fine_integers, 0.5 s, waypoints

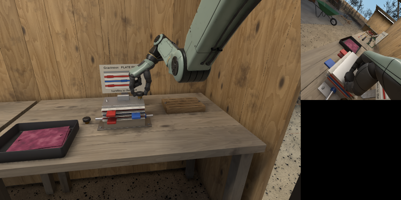R 477 -434 988, 0 0 -100, 79 61 0, 21, tips 20 29 148, 20 84 150, 8 54 76, -14 52 68. Base. Camera 158 280 1261, 32 -87 -37, -94 -35 0
47696,-43355,98756,13869,28156,7,2075,1962,2916,14833,2001,8368,14962,811,5434,7553,-1353,5205,6762,0,0,0

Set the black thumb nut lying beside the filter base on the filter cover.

47696,-43355,98156,17604,25983,-1,538,2156,5265,14243,2321,6186,14375,813,5353,7601,-1352,5213,6764,-26,1,-10
